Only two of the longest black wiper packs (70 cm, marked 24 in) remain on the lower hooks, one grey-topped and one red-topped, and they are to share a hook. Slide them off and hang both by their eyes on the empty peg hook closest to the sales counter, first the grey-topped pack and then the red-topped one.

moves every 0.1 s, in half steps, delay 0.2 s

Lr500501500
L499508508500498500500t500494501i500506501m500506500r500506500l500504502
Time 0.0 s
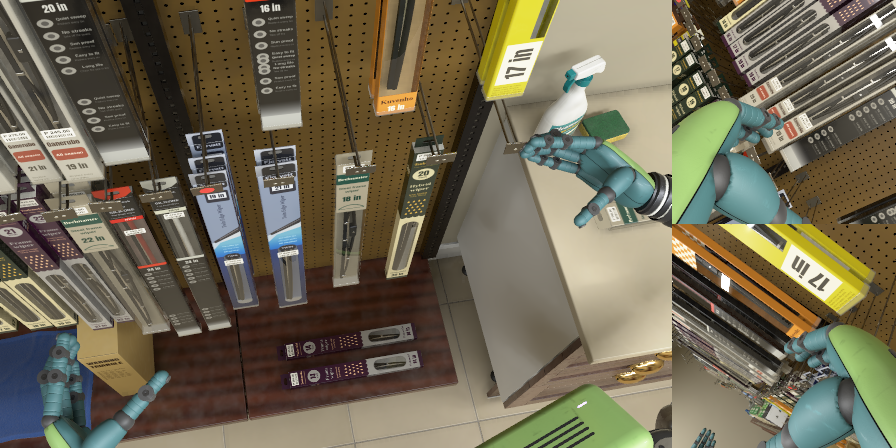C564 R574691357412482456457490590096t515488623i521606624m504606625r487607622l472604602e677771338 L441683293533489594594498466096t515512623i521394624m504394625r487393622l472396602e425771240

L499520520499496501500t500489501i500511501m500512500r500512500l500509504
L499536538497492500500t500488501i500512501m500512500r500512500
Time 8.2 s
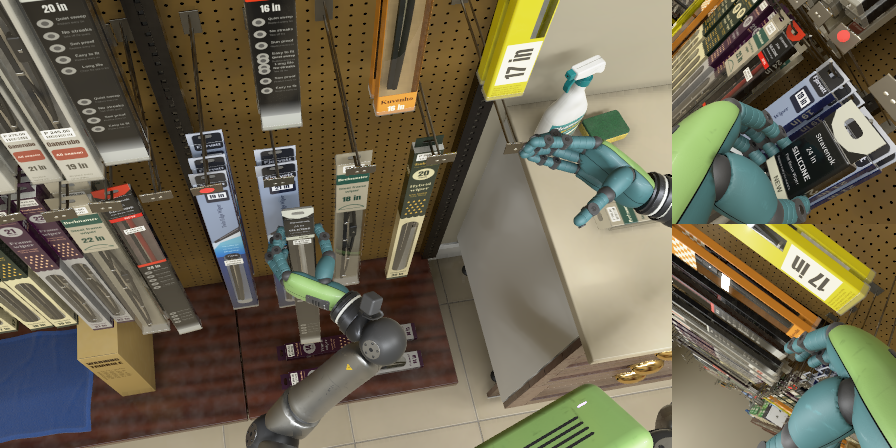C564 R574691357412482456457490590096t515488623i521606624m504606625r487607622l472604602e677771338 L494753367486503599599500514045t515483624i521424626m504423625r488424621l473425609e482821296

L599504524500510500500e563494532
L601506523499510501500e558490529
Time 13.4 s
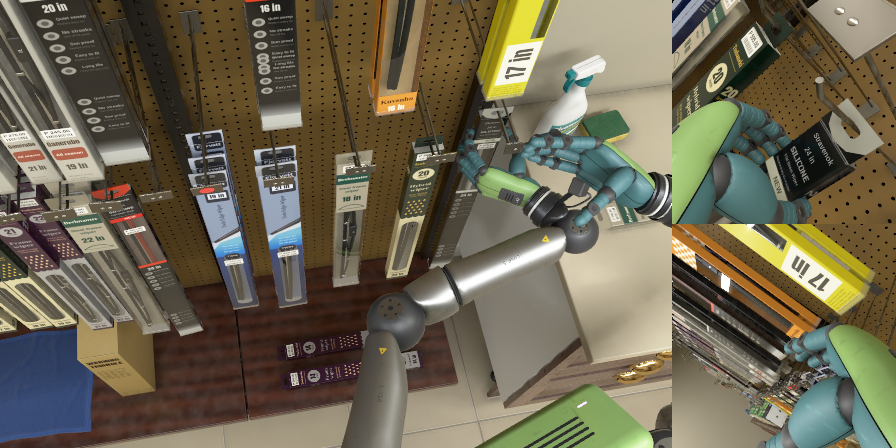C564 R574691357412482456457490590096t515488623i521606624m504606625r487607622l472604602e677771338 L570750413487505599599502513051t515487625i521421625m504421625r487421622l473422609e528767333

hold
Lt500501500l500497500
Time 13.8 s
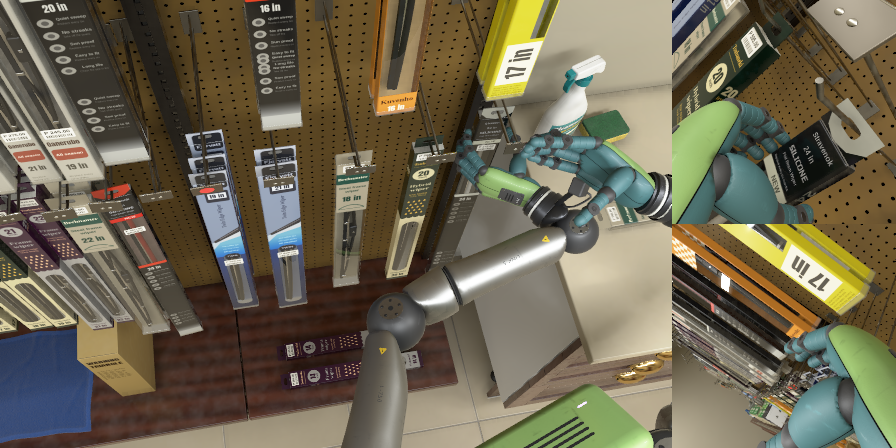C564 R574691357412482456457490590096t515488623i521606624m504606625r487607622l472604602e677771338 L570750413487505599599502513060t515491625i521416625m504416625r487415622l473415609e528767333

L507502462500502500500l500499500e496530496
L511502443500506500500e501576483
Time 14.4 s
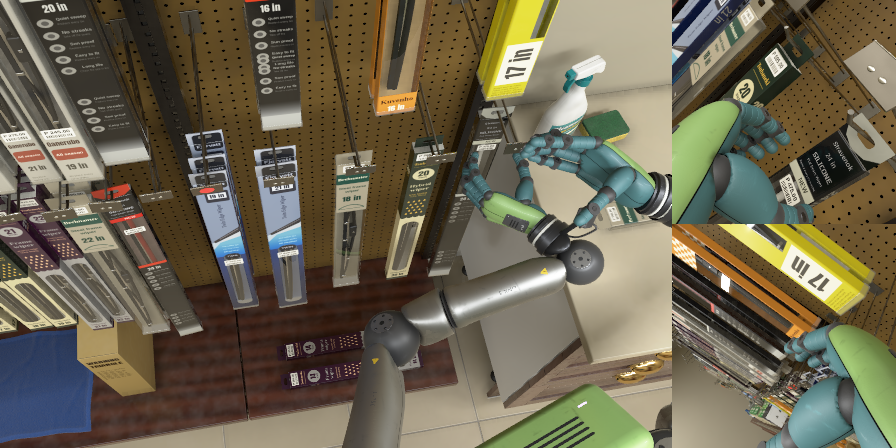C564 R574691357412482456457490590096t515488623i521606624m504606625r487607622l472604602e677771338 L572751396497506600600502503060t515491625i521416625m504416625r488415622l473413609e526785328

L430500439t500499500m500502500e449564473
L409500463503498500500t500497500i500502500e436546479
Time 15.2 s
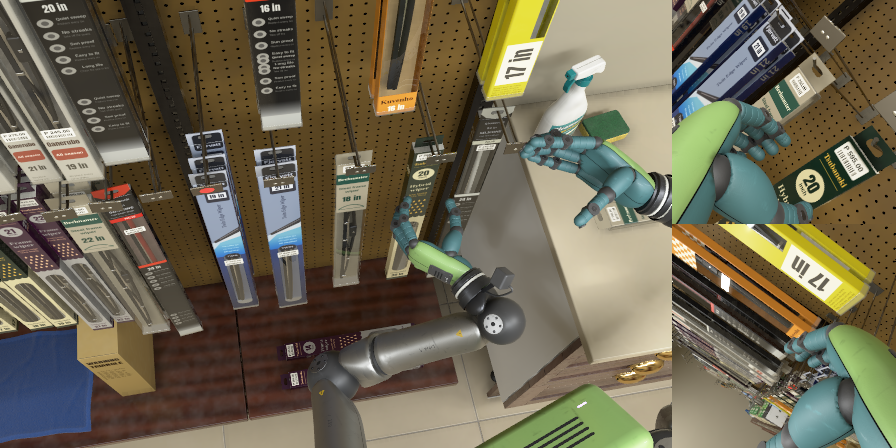C564 R574691357412482456457490590096t515488623i521606624m504606625r487607622l472604602e677771338 L536751377499505600600501501056t515489625i521418625m504418625r488417622l473415609e501807316

L396502482500490500500e440522465
L395500484501490501500e431512468
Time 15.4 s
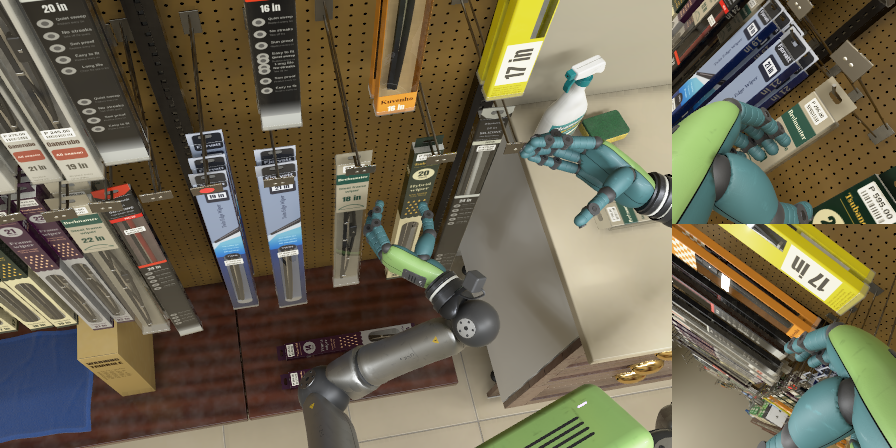C564 R574691357412482456457490590096t515488623i521606624m504606625r487607622l472604602e677771338 L524751376496504600600500504056t515489625i521418625m504418625r488417622l473415609e496812311

L395500484501490499500e430510463
L398500481501490499500e449518457
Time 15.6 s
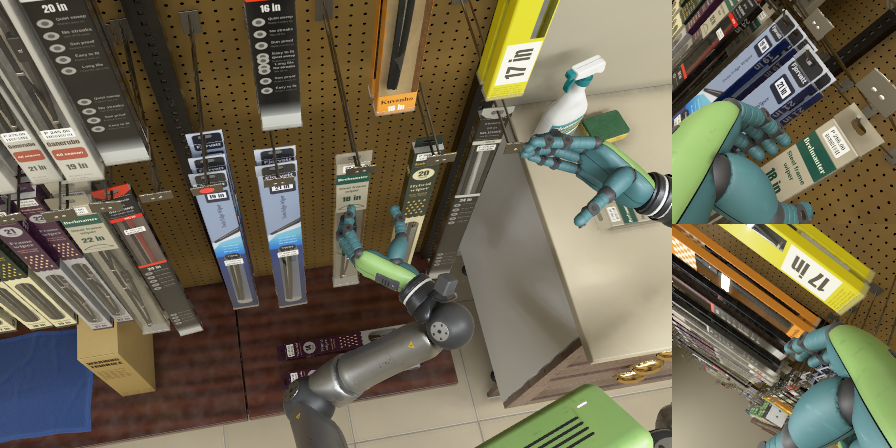C564 R574691357412482456457490590096t515488623i521606624m504606625r487607622l472604602e677771338 L512751374492504600600501508056t515489625i521418625m504418625r488417622l473415609e488813307

L396500482501490499500e479538446
L396502482501490501500e486538445
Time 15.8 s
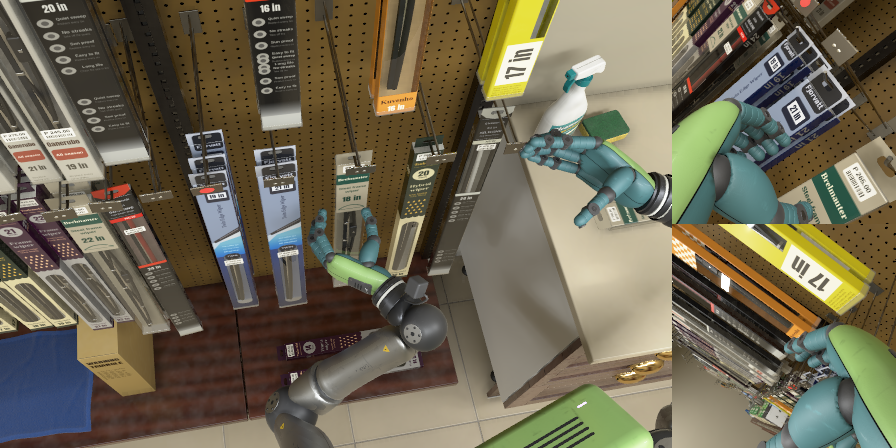C564 R574691357412482456457490590096t515488623i521606624m504606625r487607622l472604602e677771338 L501751372489504599599500511056t515489625i521418625m504418625r488417622l473415609e482815302

L396502482501490501500e465520448
L396500482501492499500e446506451
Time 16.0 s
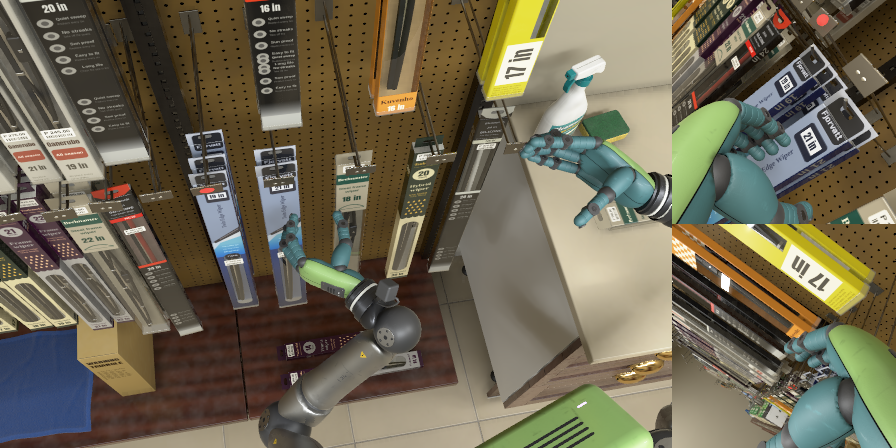C564 R574691357412482456457490590096t515488623i521606624m504606625r487607622l472604602e677771338 L489751370485503599599500515056t515489625i521418625m504418625r488417622l473415609e481820296

L393500482500494500500e441500448
L396500482500496500500e441498445
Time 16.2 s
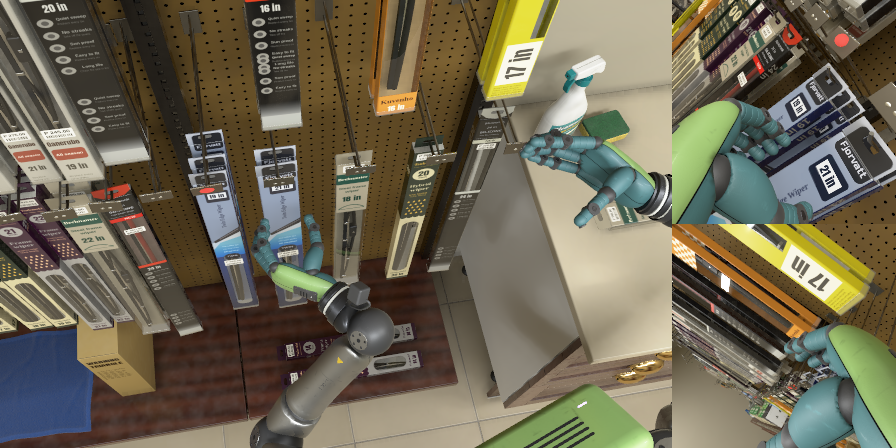C564 R574691357412482456457490590096t515488623i521606624m504606625r487607622l472604602e677771338 L477751368482503598598500518056t515489625i521418625m504418625r488417622l473415609e475820291

L396500482e443494441
L396500482500498500500e446492439
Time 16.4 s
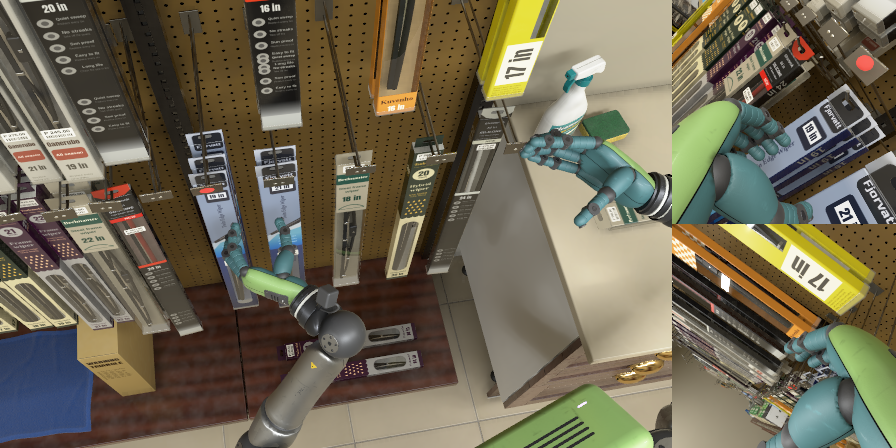C564 R574691357412482456457490590096t515488623i521606624m504606625r487607622l472604602e677771338 L465751366481503598598500519056t515489625i521418625m504418625r488417622l473415609e468820284

L396500482e450490438
L393500482e453488438
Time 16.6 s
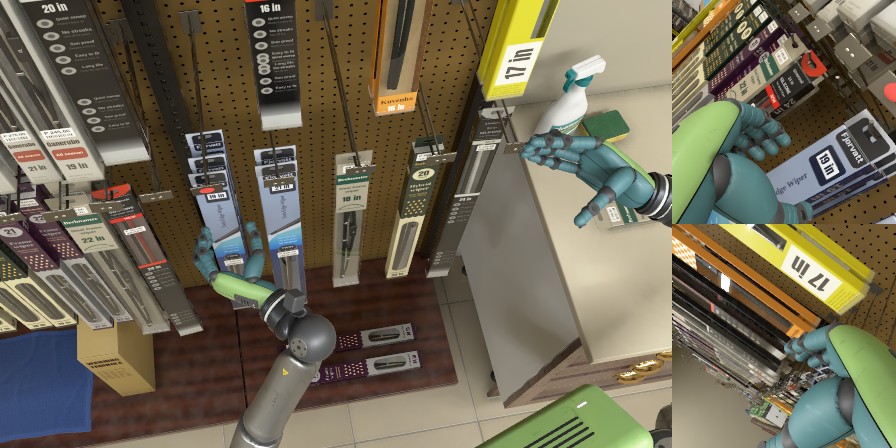C564 R574691357412482456457490590096t515488623i521606624m504606625r487607622l472604602e677771338 L453751364481503598598500519056t515489625i521418625m504418625r488417622l473415609e462819277

L393502482e458486438
L399500483e465486445
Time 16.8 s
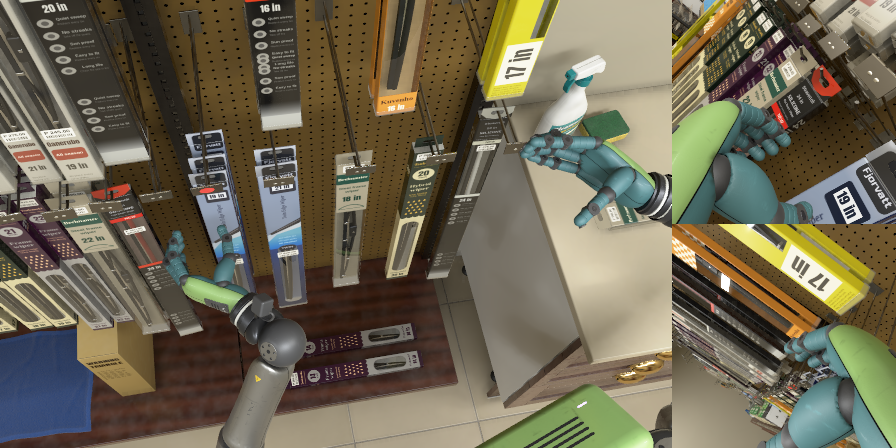C564 R574691357412482456457490590096t515488623i521606624m504606625r487607622l472604602e677771338 L442751362480503598598500520056t515489625i521418625m504418625r488417622l473415609e456818270

L409500485e472486453
L427500487e478488466
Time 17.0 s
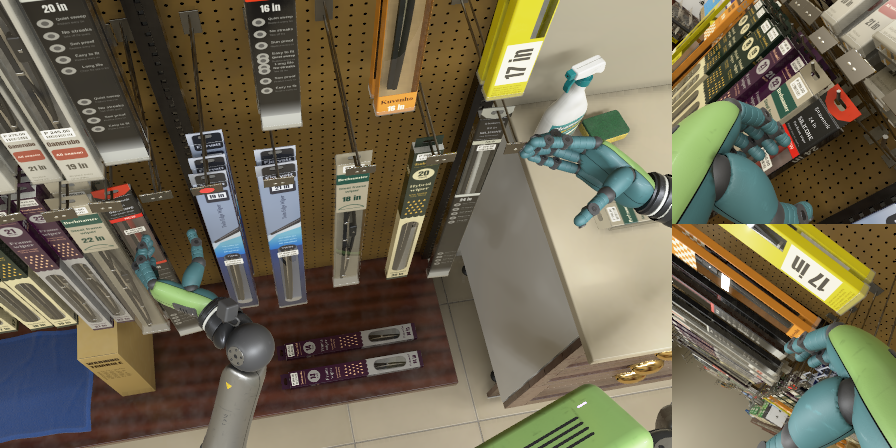C564 R574691357412482456457490590096t515488623i521606624m504606625r487607622l472604602e677771338 L430752360481503598598500519056t515489625i521418625m504418625r488417622l473415609e452816264

L452500491e487492479
L479500497e495496491
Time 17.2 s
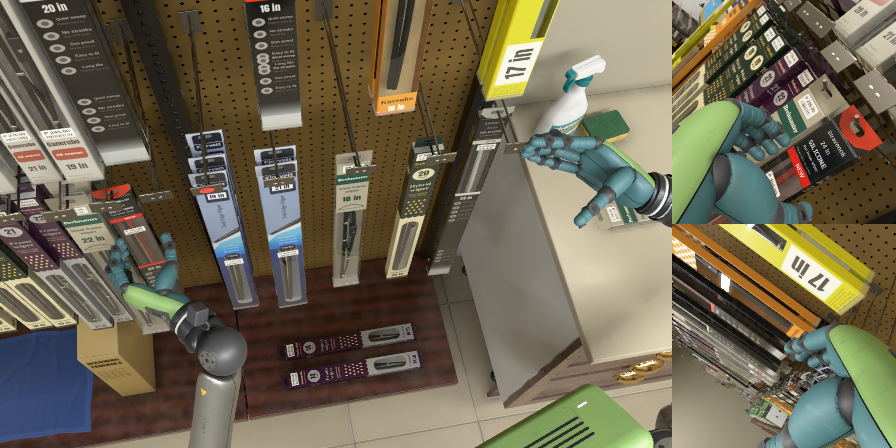C564 R574691357412482456457490590096t515488623i521606624m504606625r487607622l472604602e677771338 L422752358480503598598500520056t515489625i521418625m504418625r488417622l473415609e450815260

L494500500e499500499
Le501500501
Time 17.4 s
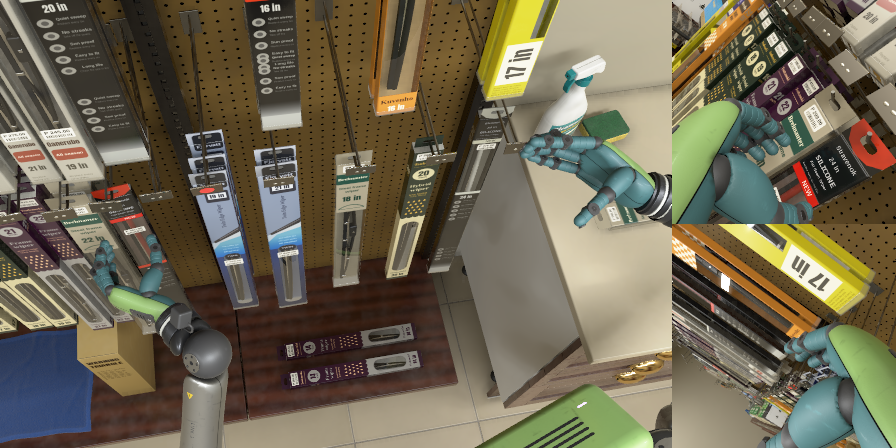C564 R574691357412482456457490590096t515488623i521606624m504606625r487607622l472604602e677771338 L419752358480503598598500520056t515489625i521418625m504418625r488417622l473415609e449814258

hold
hold
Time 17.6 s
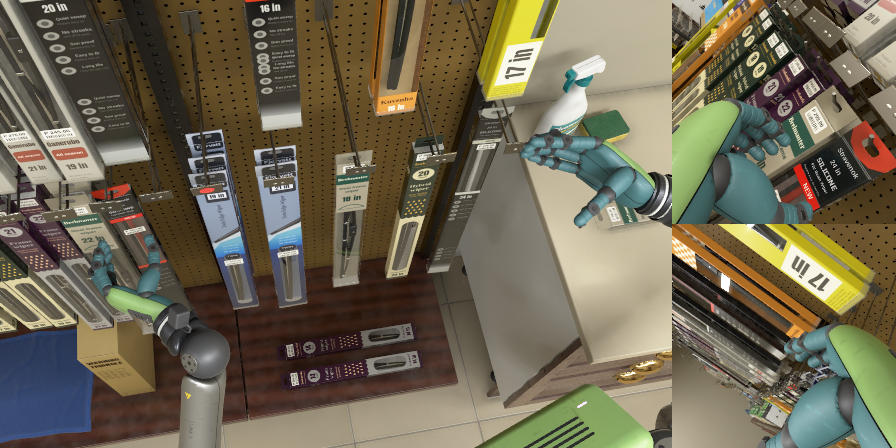C564 R574691357412482456457490590096t515488623i521606624m504606625r487607622l472604602e677771338 L419752358480503598598500520056t515489625i521418625m504418625r488417622l473415609e449814259

hold
hold
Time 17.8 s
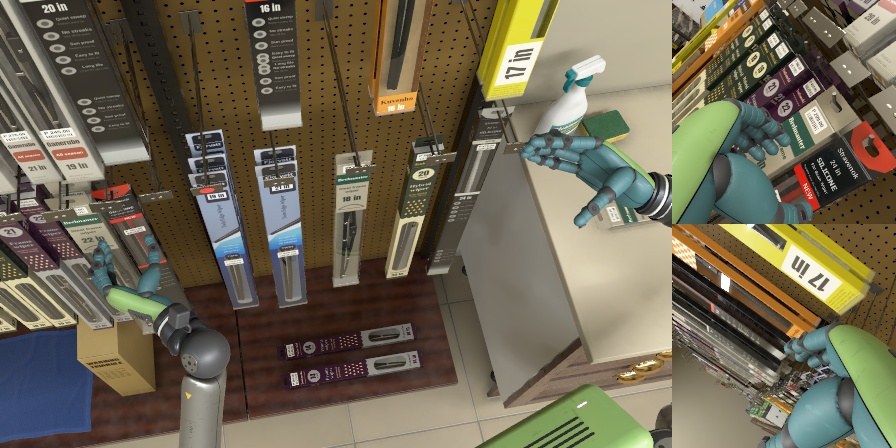C564 R574691357412482456457490590096t515488623i521606624m504606625r487607622l472604602e677771338 L419752358480503598598500520056t515489625i521418625m504418625r488417622l473415609e449814259

hold
hold
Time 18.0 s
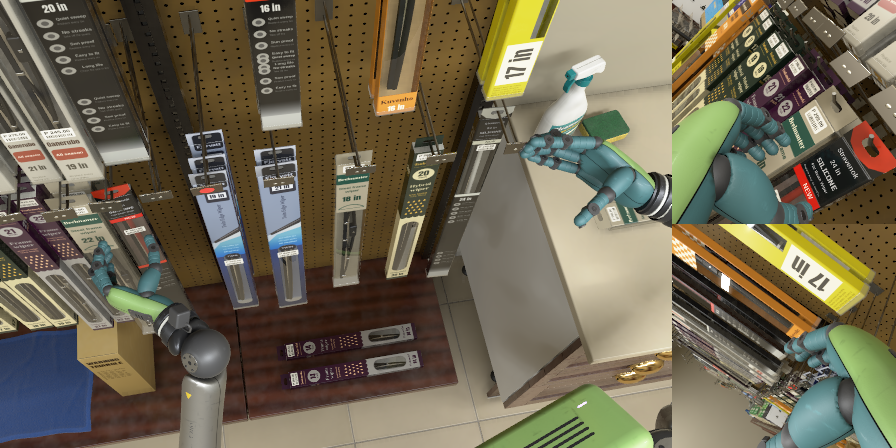C564 R574691357412482456457490590096t515488623i521606624m504606625r487607622l472604602e677771338 L419752358480503598598500520056t515489625i521418625m504418625r488417622l473415609e449814259

L498502515500492500500
L497502532500484500500
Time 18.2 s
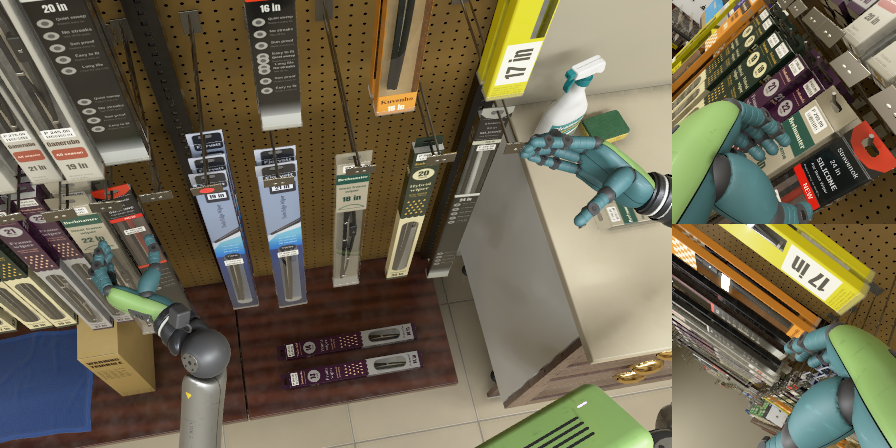C564 R574691357412482456457490590096t515488623i521606624m504606625r487607622l472604602e677771338 L419752358480503598598500520056t515489625i521418625m504418625r488417622l473415609e449814259

L497502542500478500500
L497500545500478500500e519494569
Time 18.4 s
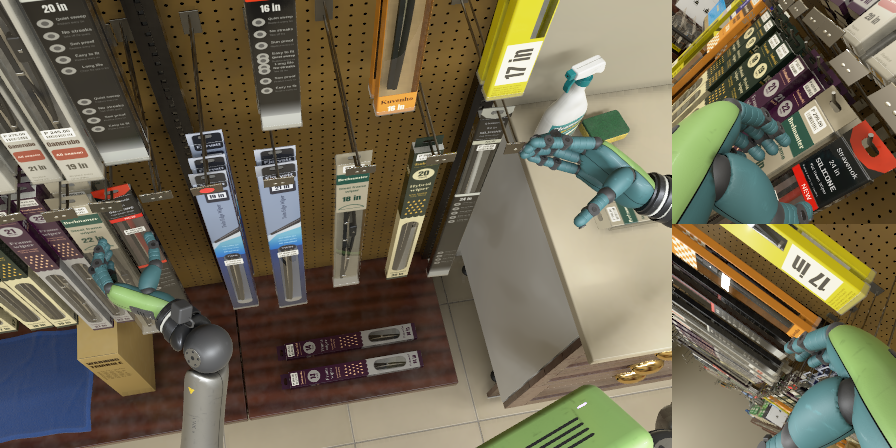C564 R574691357412482456457490590096t515488623i521606624m504606625r487607622l472604602e677771338 L418752363472503596596500528056t515489625i521418625m504418625r488417622l473415609e451814264

L495500539500486500500e511492549
L493502531e505492527
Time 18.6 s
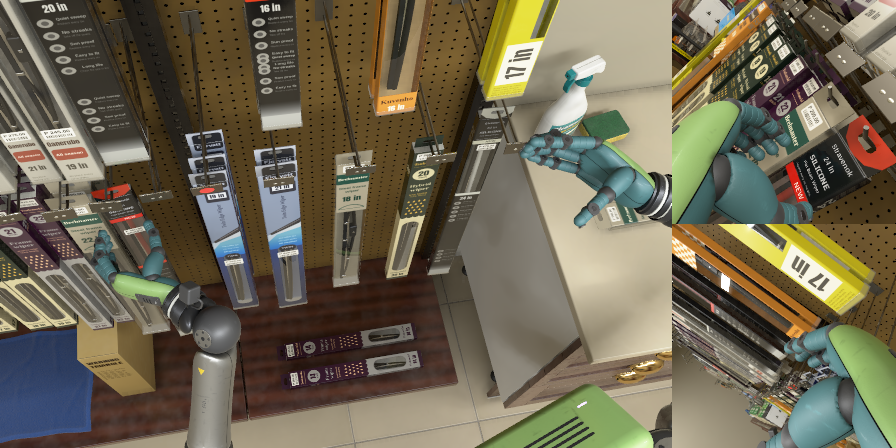C564 R574691357412482456457490590096t515488623i521606624m504606625r487607622l472604602e677771338 L418752367465503594594500535056t515489625i521418625m504418625r488417622l473415609e453814272

L492502524e502494517
L492502521e502494514
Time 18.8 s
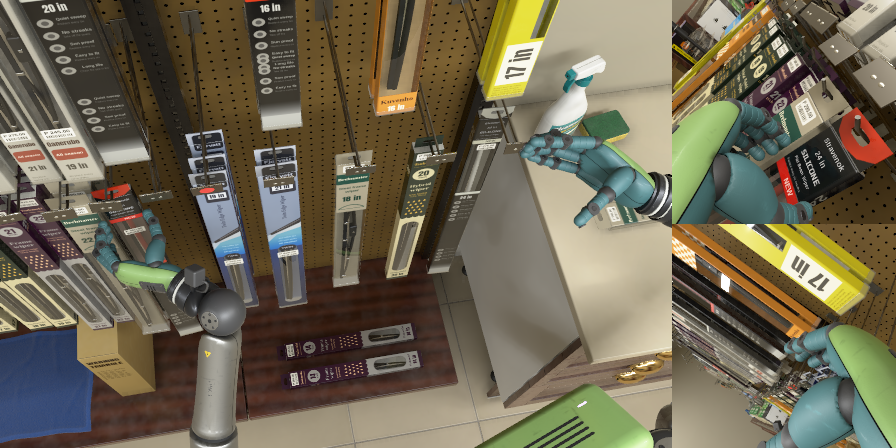C564 R574691357412482456457490590096t515488623i521606624m504606625r487607622l472604602e677771338 L417752370464503593593500536056t515489625i521418625m504418625r488417622l473415609e453813275

L495500512e501496507
L498500504
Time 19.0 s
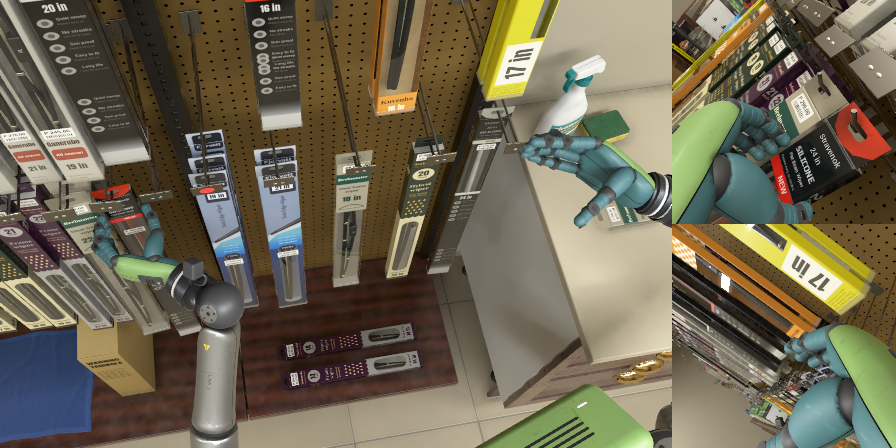C564 R574691357412482456457490590096t515488623i521606624m504606625r487607622l472604602e677771338 L416752372464503593593500536056t515489625i521418625m504418625r488417622l473415609e454813277

hold
Lt500498500i500503500m500503500r500503500l500503500
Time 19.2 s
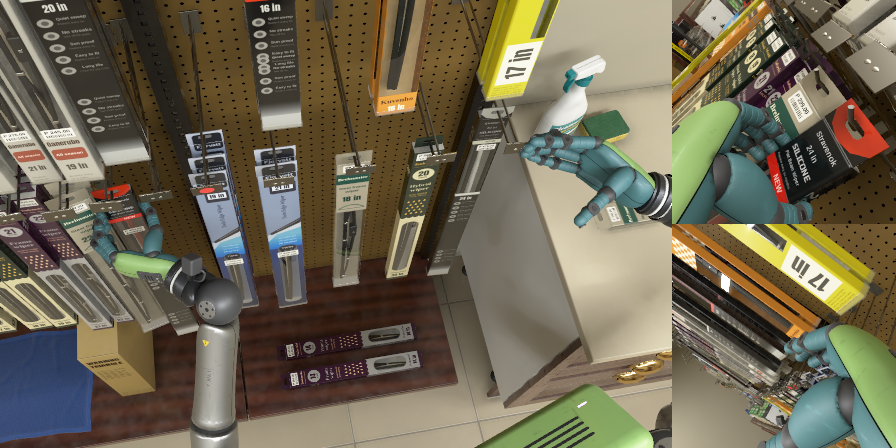C564 R574691357412482456457490590096t515488623i521606624m504606625r487607622l472604602e677771338 L416752373464503593593500536056t515489625i521418625m504418625r488417622l473415609e454812277

Lt500496500i500505500m500505500r500505500l500505500
Li500505500m500505500r500505500l500505500
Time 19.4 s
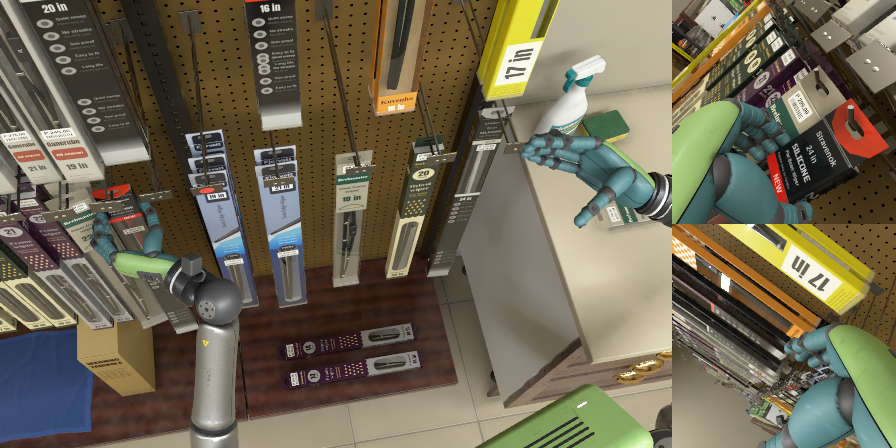C564 R574691357412482456457490590096t515488623i521606624m504606625r487607622l472604602e677771338 L416752373464503593593500536055t515489625i521418625m504418626r488418622l473416609e454812277

Lt500498500i500501500m500500499r500505500l500505500
Lt500493499i500501499m500500499r500501500l500503500
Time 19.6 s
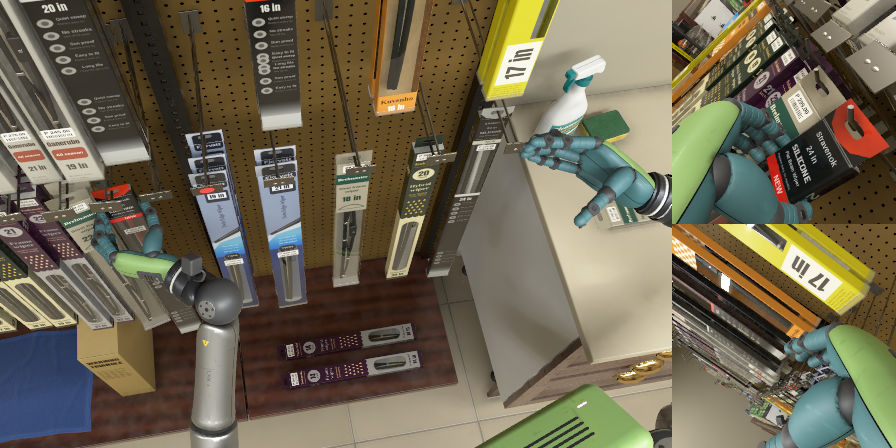C564 R574691357412482456457490590096t515488623i521606624m504606625r487607622l472604602e677771338 L416752373464503593593500536053t515489625i521421626m504421626r488421622l473420609e454812277

Lt500488499i500503500m500501500
Lt500487499i500504500m500502500r500501500
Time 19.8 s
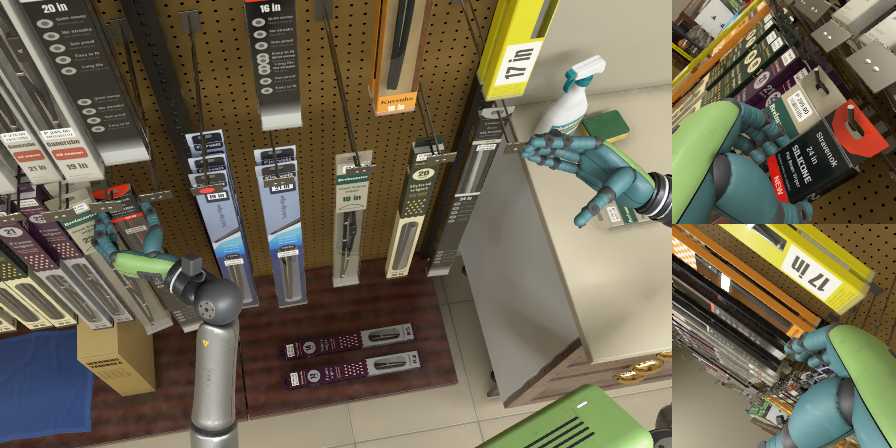C564 R574691357412482456457490590096t515488623i521606624m504606625r487607622l472604602e677771338 L416752373464503593593500536053t516488625i521421625m504420625r488422622l472422609e454812277

Lt500488499i500507500m500505500l500501500
Li500508499m500506499l500502500
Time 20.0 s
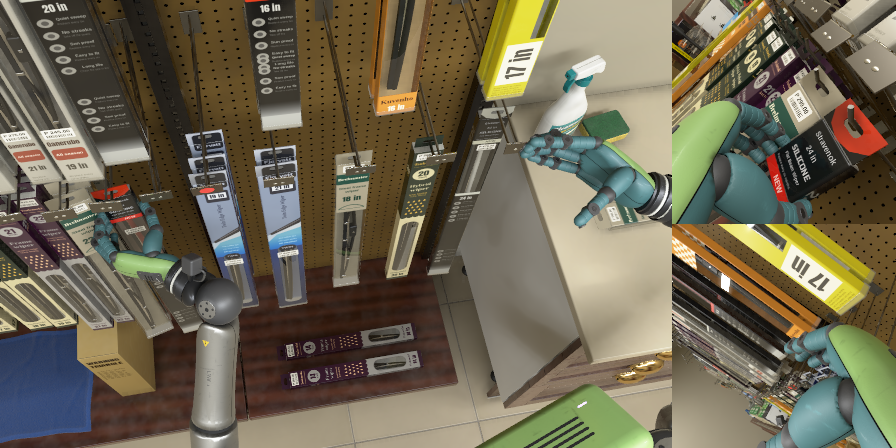C564 R574691357412482456457490590096t515488623i521606624m504606625r487607622l472604602e677771338 L416752373464503593593500536050t516485625i521420626m504420625r488420622l472423609e454812277

Ll500503500
Lt500489498r500502499
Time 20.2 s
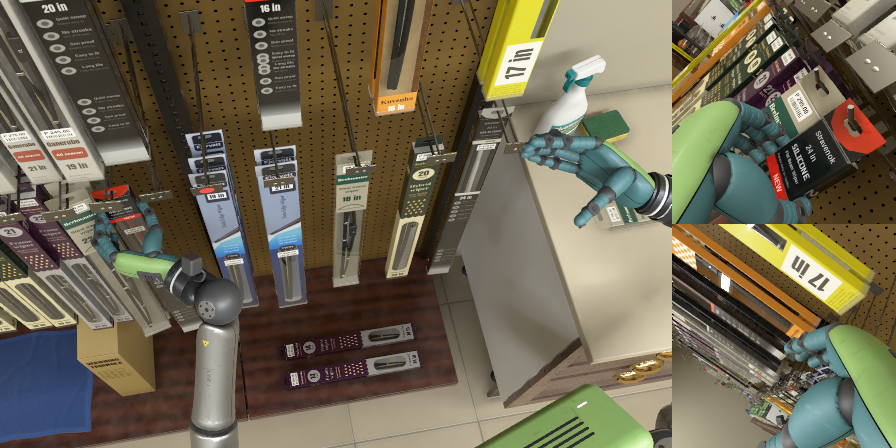C564 R574691357412482456457490590096t515488623i521606624m504606625r487607622l472604602e677771338 L416752373464503593593500536049t516485625i521422625m504421625r488421622l472424609e454812277

Lr500502499
hold
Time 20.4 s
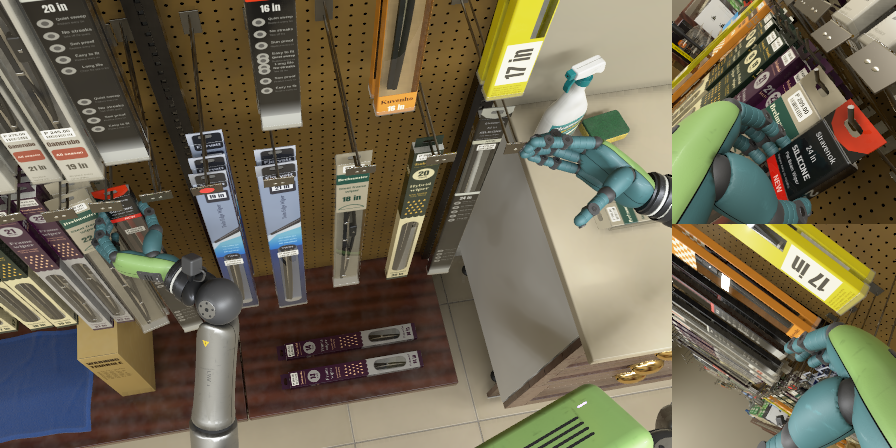C564 R574691357412482456457490590096t515488623i521606624m504606625r487607622l472604602e677771338 L416752373464503593593500536048t515485624i521422625m504422625r488422621l472426609e454812277

hold
hold
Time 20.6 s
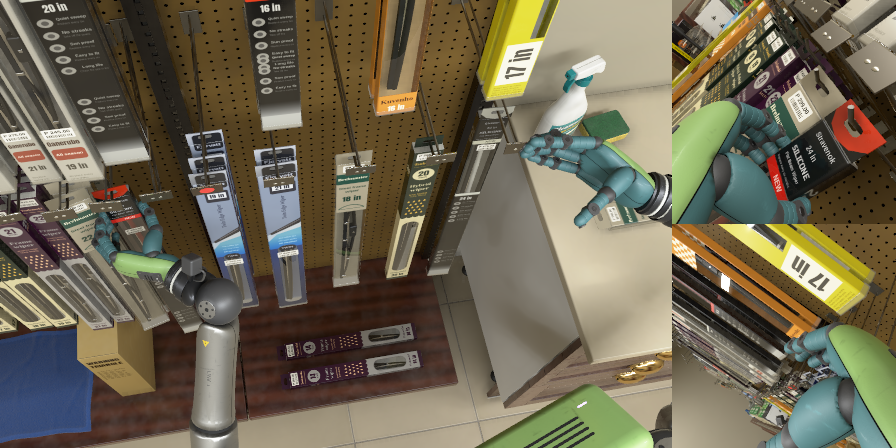C564 R574691357412482456457490590096t515488623i521606624m504606625r487607622l472604602e677771338 L416752373464503593593500536047t515485624i521422625m504422625r488422621l472426609e454812277

hold
hold
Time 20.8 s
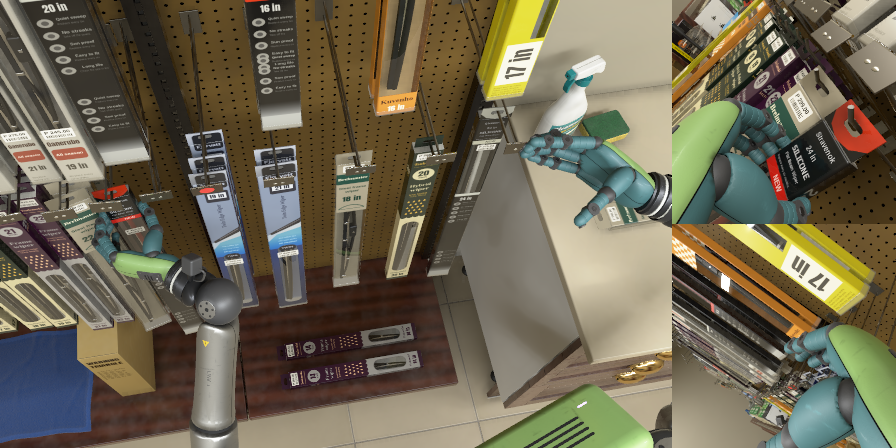C564 R574691357412482456457490590096t515488623i521606624m504606625r487607622l472604602e677771338 L416752373464503593593500536047t515484624i521422625m504422625r488422621l472426609e454812277

hold
hold
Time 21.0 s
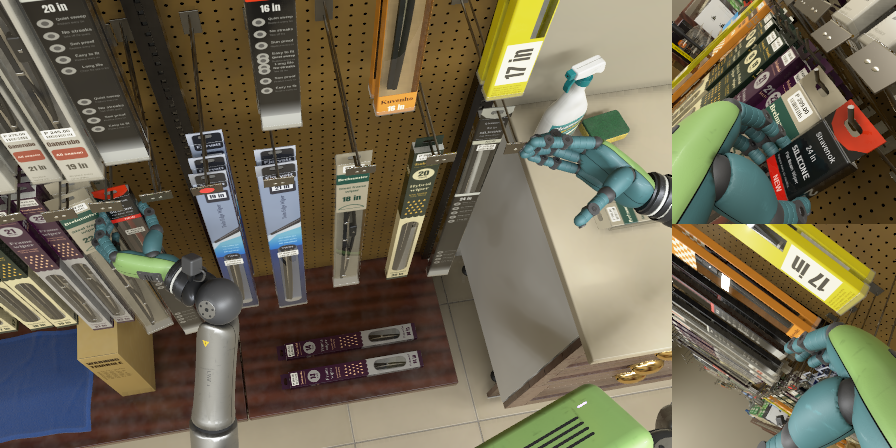C564 R574691357412482456457490590096t515488623i521606624m504606625r487607622l472604602e677771338 L416752373464503593593500536047t516484624i521423625m504422625r488422621l472426609e454812277

hold
hold
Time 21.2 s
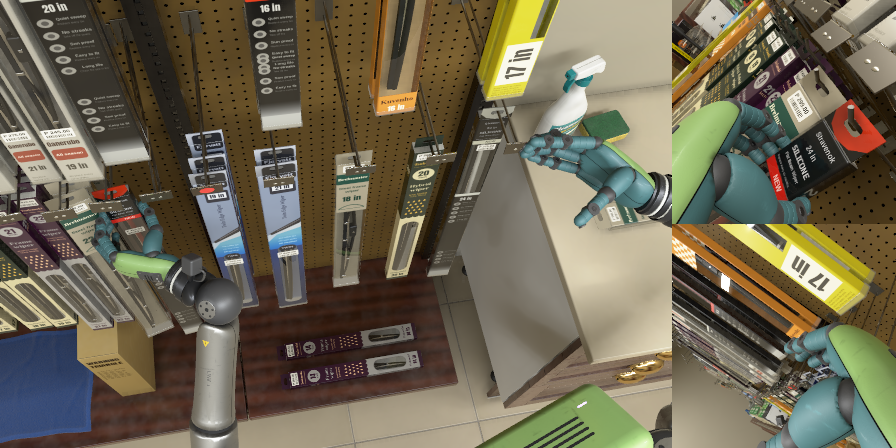C564 R574691357412482456457490590096t515488623i521606624m504606625r487607622l472604602e677771338 L416752373464503593593500536047t516484624i521423625m504422625r488422621l472426609e454812277

hold
hold
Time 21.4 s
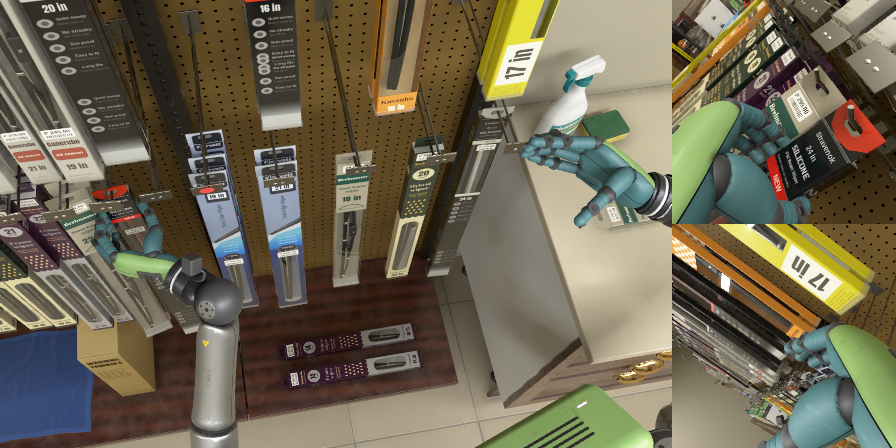C564 R574691357412482456457490590096t515488623i521606624m504606625r487607622l472604602e677771338 L416752373464503593593500536047t516484624i521423625m504422625r488422621l472426609e454812277

L503498492
L507496483
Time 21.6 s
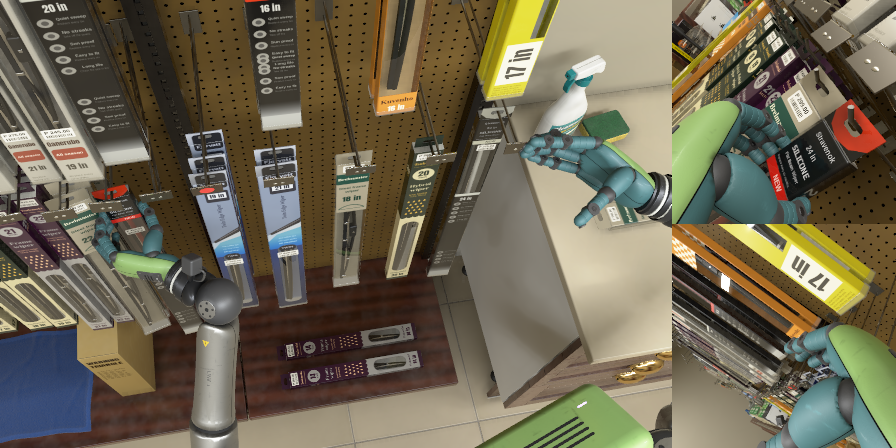C564 R574691357412482456457490590096t515488623i521606624m504606625r487607622l472604602e677771338 L416752373464503593593500536047t516484624i521423625m504422625r488422621l472426609e454812277

L505494479
L504492480
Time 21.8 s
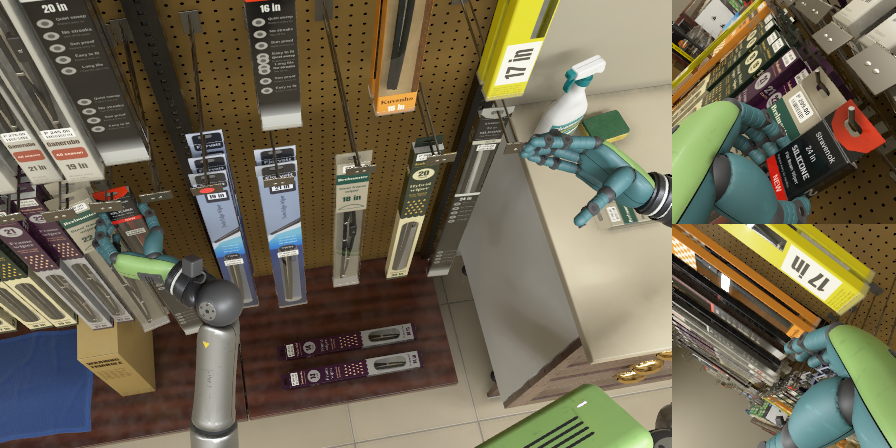C564 R574691357412482456457490590096t515488623i521606624m504606625r487607622l472604602e677771338 L417752371464503593593500536047t515484624i521423625m504422625r488422621l472426609e454813276

L505492482
L507492481
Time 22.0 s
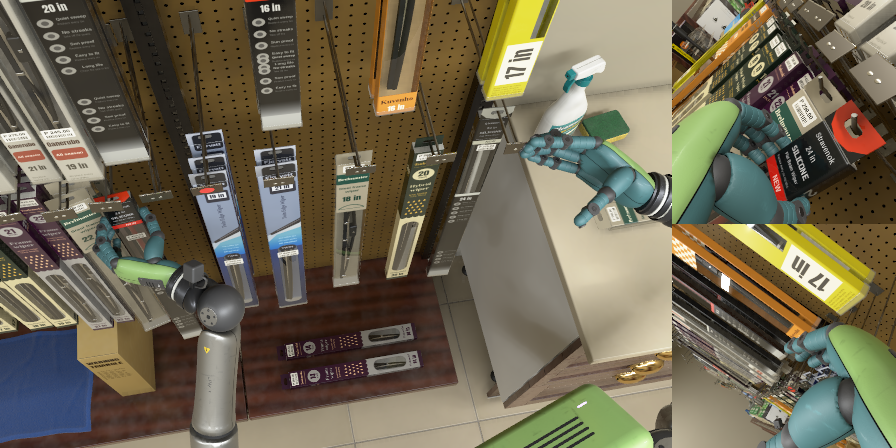C564 R574691357412482456457490590096t515488623i521606624m504606625r487607622l472604602e677771338 L417751369464503593593500536047t515484624i521423625m504422625r488422621l472426609e453813275

L506496473e494502481
L506502465e493506468
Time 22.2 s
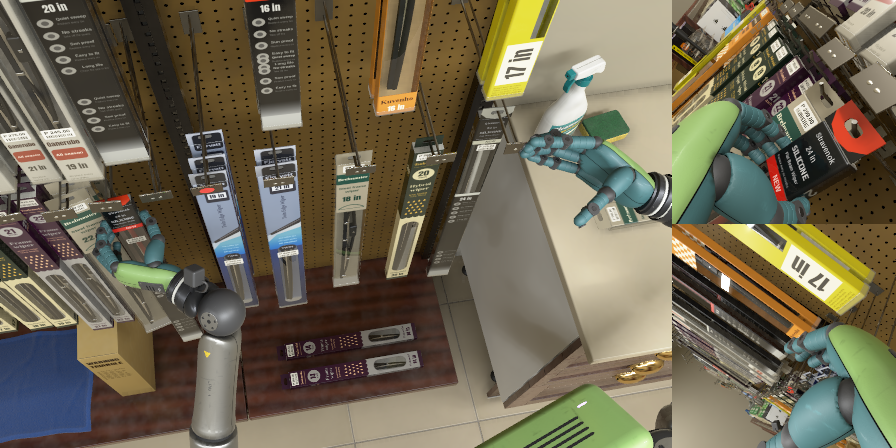C564 R574691357412482456457490590096t515488623i521606624m504606625r487607622l472604602e677771338 L418750367464503593593500536047t515484624i521423625m504422625r488422621l472426609e453813274

L514508450e498514456
L528512441e504520451
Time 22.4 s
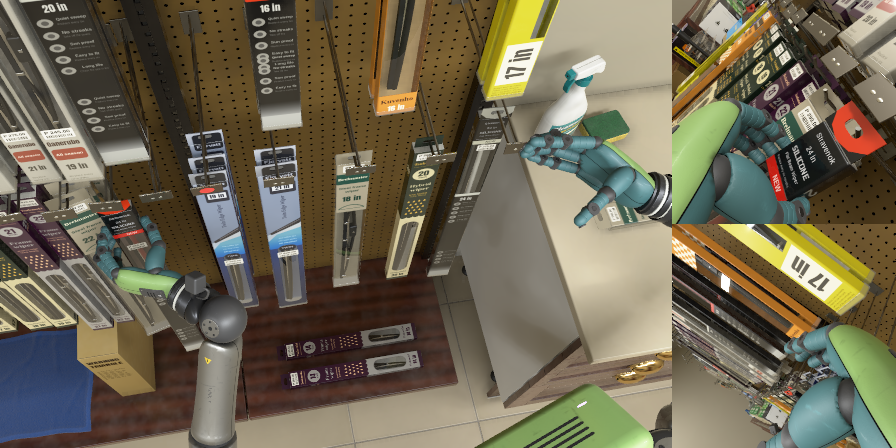C564 R574691357412482456457490590096t515488623i521606624m504606625r487607622l472604602e677771338 L418751363464503593593500536047t515484624i521423625m504422625r488422621l472426609e452814271

L555510457e516522475
L582508484e526520511
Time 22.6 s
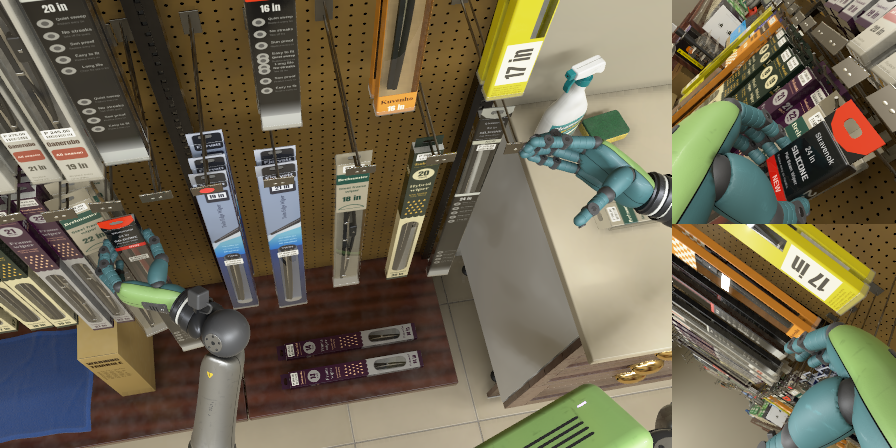C564 R574691357412482456457490590096t515488623i521606624m504606625r487607622l472604602e677771338 L421752356464503593593500536047t515484624i521423625m504422625r488422621l472426609e453816265

L602506506e536518540
L607502518e540514558
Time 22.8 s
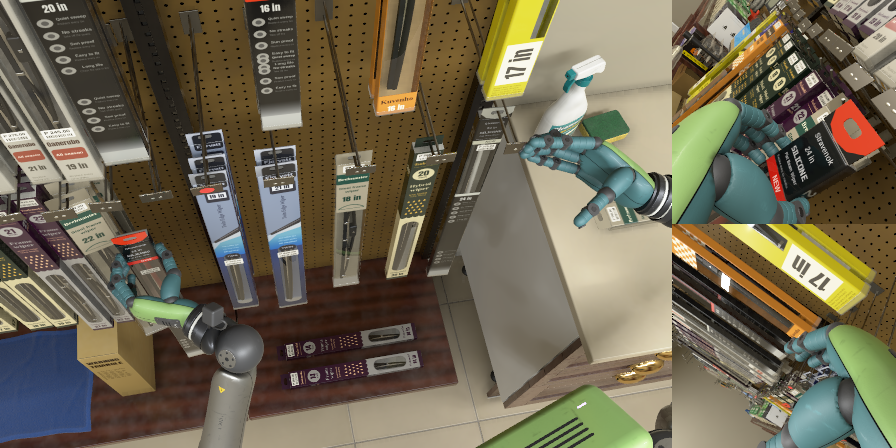C564 R574691357412482456457490590096t515488623i521606624m504606625r487607622l472604602e677771338 L430753354464503593593500536047t514485624i521423625m504422625r488422621l472426609e456818266

L605500522e544510562
L606500523500502500500e550508562
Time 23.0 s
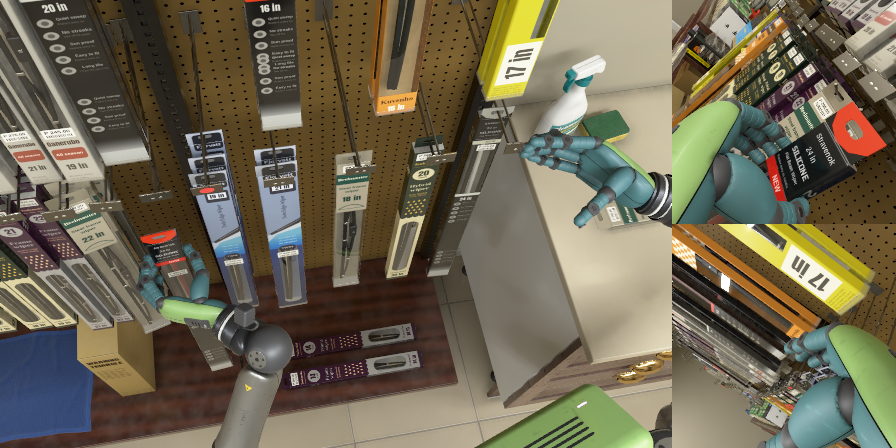C564 R574691357412482456457490590096t515488623i521606624m504606625r487607622l472604602e677771338 L442754355464503593593500536047t514485624i521423625m504423625r488422621l472426609e460820272

L608500522500504500500e553508560
L605502522500506500500e553506554
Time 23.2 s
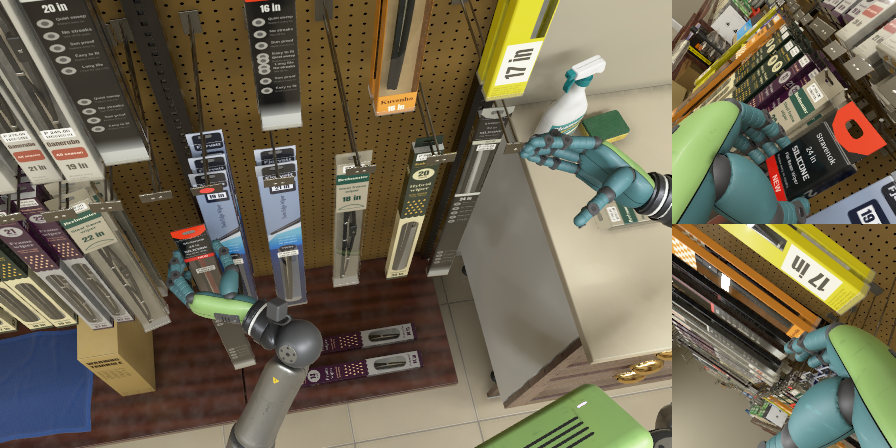C564 R574691357412482456457490590096t515488623i521606624m504606625r487607622l472604602e677771338 L453754358464503593593500536047t514485624i521423625m504423625r488422621l472426609e465821279

L605502522500510500500e575514548
L606502523500512500500e591520542
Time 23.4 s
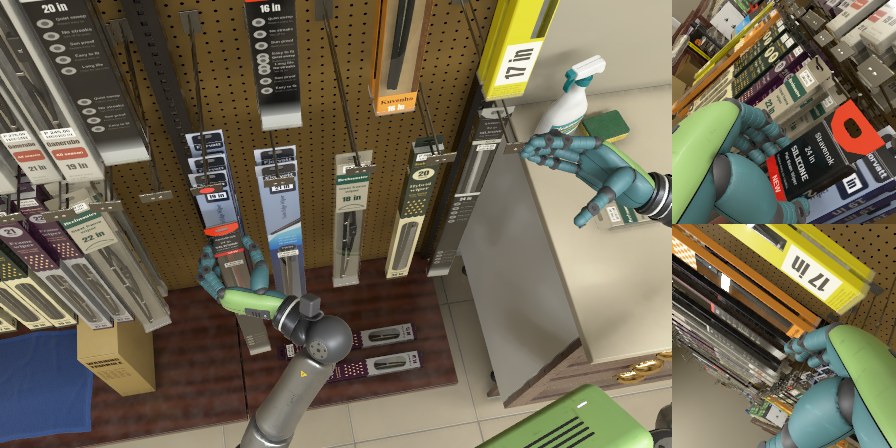C564 R574691357412482456457490590096t515488623i521606624m504606625r487607622l472604602e677771338 L465754360466503594594500534047t515485624i521423625m504423625r488422621l472426609e471822285

L605502522500512500500e581512537
L601502520500512500500e563502535
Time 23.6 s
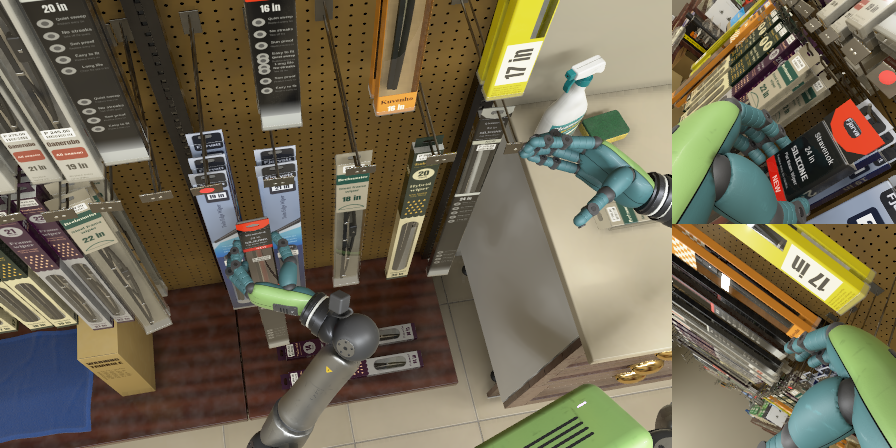C564 R574691357412482456457490590096t515488623i521606624m504606625r487607622l472604602e677771338 L477754363470503595595500530047t514485624i521423625m504423625r488422621l472426609e482824290

L604502520500512500500t502489499e558496532
L605500522500514500500e558494529
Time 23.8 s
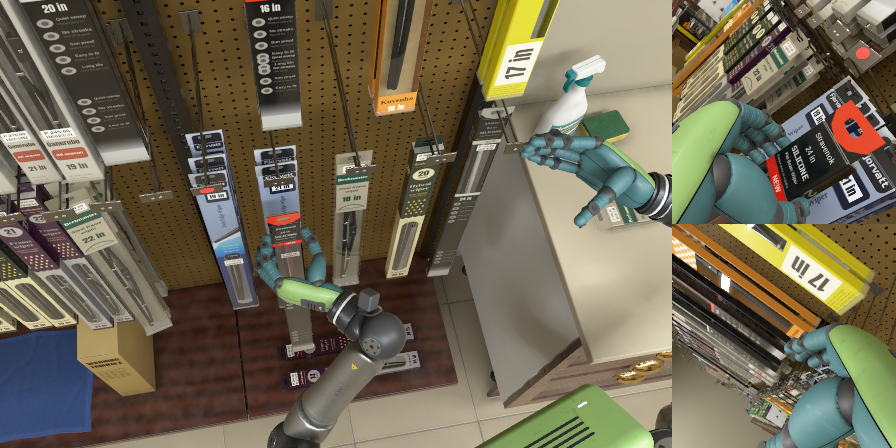C564 R574691357412482456457490590096t515488623i521606624m504606625r487607622l472604602e677771338 L488754365474503597597500526047t515485624i521423625m504423625r488422621l472426609e489824294

L604502520499514501500e558494526
L601502520499514501500e558494523
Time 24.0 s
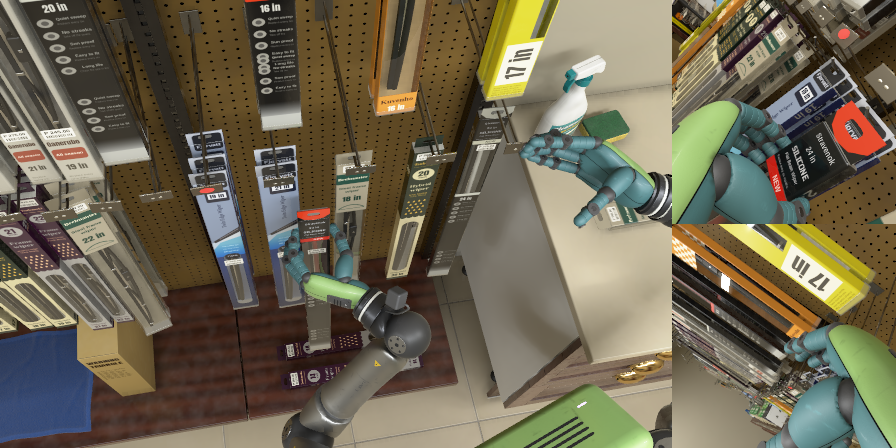C564 R574691357412482456457490590096t515488623i521606624m504606625r487607622l472604602e677771338 L500754367479503598598500521047t515485624i521423625m504423625r488422621l472426609e495824297

L604502520500514500500e543482531
L604502520499516499500e514464546
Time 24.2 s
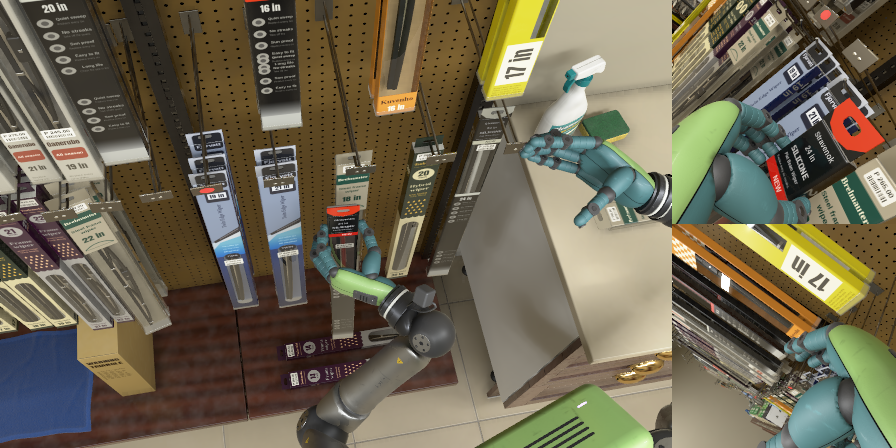C564 R574691357412482456457490590096t515488623i521606624m504606625r487607622l472604602e677771338 L512755370484504599599501516047t516484624i521423625m504423625r488422621l472426609e502823300

L602500522499516499500e501450558
L602502522500514500500e503442561
